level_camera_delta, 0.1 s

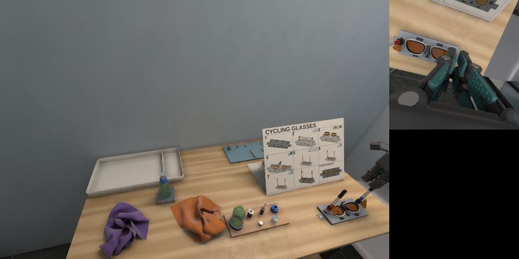R 667 521 389, -1 99 10, 98 -1 20, 6. Base. Camera 678, 0 59 81, 100 0 0

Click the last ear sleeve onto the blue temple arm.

R502502500500500500494 B500500500
